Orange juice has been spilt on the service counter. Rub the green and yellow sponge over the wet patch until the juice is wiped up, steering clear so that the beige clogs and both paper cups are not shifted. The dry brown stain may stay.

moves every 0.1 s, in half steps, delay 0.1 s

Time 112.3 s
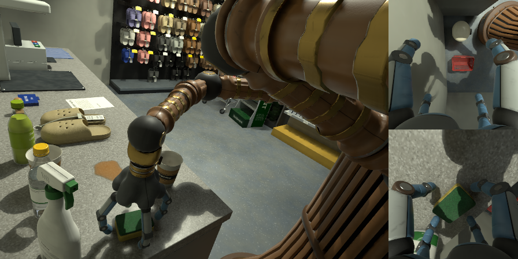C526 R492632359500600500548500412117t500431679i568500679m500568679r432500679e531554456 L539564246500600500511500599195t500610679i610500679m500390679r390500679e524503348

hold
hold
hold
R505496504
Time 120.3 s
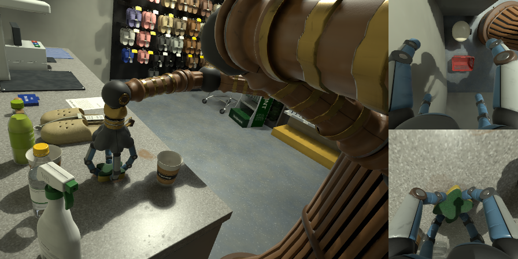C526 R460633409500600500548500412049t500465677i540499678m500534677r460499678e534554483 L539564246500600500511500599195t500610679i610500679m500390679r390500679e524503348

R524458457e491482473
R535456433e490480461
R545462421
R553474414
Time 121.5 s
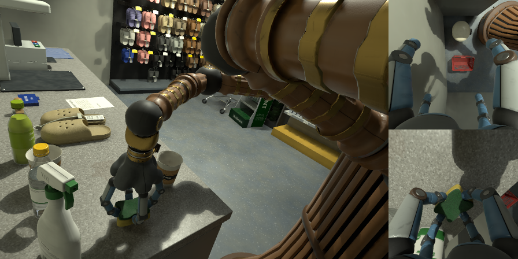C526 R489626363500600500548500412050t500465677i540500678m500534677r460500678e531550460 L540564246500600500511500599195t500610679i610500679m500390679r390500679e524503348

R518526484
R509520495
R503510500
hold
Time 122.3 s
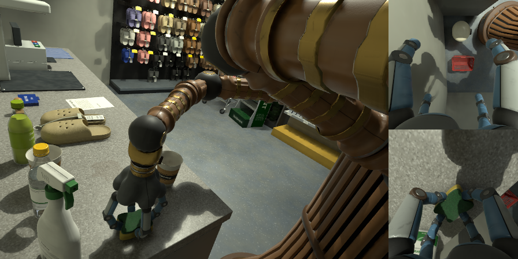C526 R492631360500600500548500412050t500465678i540500678m500535677r460500678e531554456 L540564246500600500511500599195t500610679i610500679m500390679r390500679e524503348

Rt500473501i527500500m500533501r473500500
Rt500474500i525500499m500528500r475500499
Ri517500499r483500499
Ri507500500m500507500r494500500
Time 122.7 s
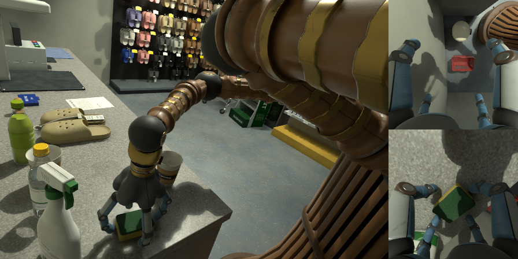C526 R492632360500600500548500412112t500434679i567500679m500566679r433500679e531554456 L539564246500600500511500599195t500610679i610500679m500390679r390500679e524503348

Ri501500500
R503496502
R503484502
R502470501e498482496
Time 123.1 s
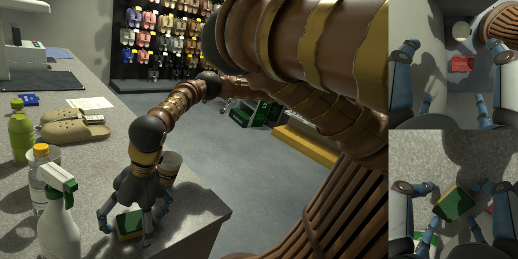C526 R492631360500600500548500412119t500431679i570500678m500570679r430500679e531554457 L539564246500600500511500599195t500610679i610500679m500390679r390500679e524503348

R502454501e496474492
R502442501e498474496
R503430502e498466499
R503418502e498460496
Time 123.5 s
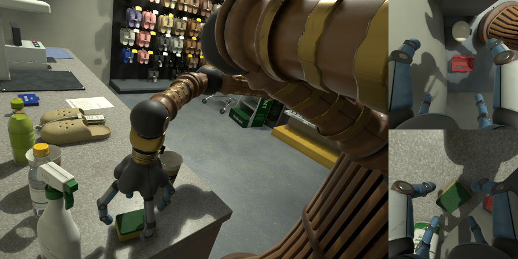C526 R492621359500600500548500412119t500431679i570500678m500570679r430500679e531549457 L539563246500600500511500599195t500610679i610500679m500390679r390500679e524503348

R503416502e498458493
R502422501
R502436501
R503456502
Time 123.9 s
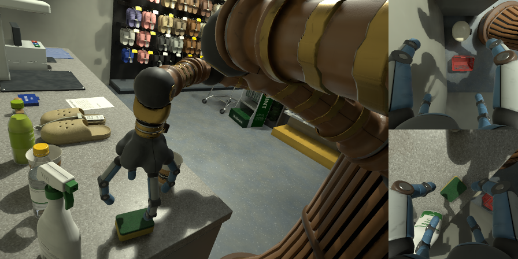C526 R492603359500600500548500412119t500431679i570500678m500570679r430500679e530539457 L539563246500600500511500599195t500610679i610500679m500390679r390500679e524504348

R503478502
R502492501
hold
hold
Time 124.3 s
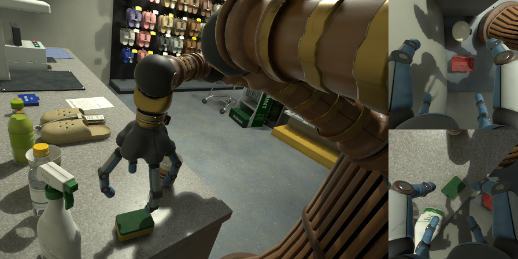C526 R492599360500600500548500412119t500431679i570500678m500570679r430500679e530537457 L539564246500600500511500599195t500610679i610500679m500390679r390500679e524503348

hold
hold
hold
hold
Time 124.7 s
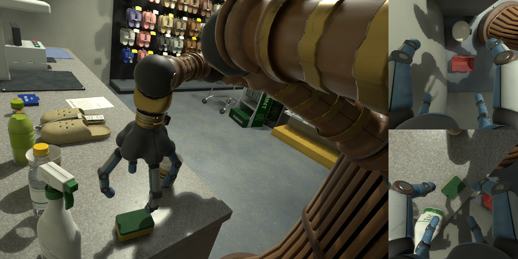C526 R492599360500600500548500412119t500431679i570500678m500570679r430500679e530537457 L539564246500600500511500599195t500610679i610500679m500390679r390500679e524503348

hold
hold
hold
hold
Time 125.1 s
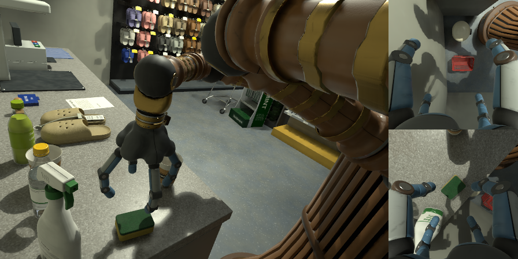C526 R492599360500600500548500412119t500431679i570500678m500570679r430500679e530537457 L539564246500600500511500599195t500610679i610500679m500390679r390500679e524503348

hold
hold
hold
hold
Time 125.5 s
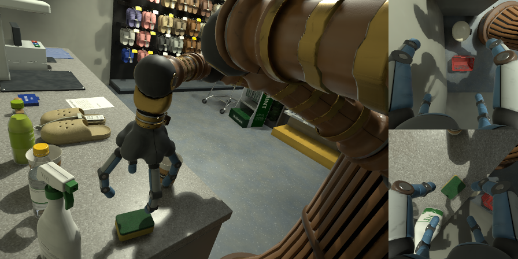C526 R492599360500600500548500412119t500431679i570500678m500570679r430500679e530537457 L539564246500600500511500599195t500610679i610500679m500390679r390500679e524503348

hold
hold
hold
hold
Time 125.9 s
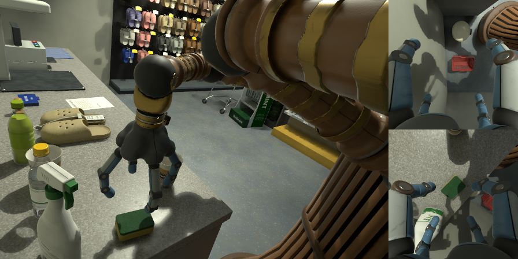C526 R492599360500600500548500412119t500431679i570500678m500570679r430500679e530537457 L539564246500600500511500599195t500610679i610500679m500390679r390500679e524503348

done
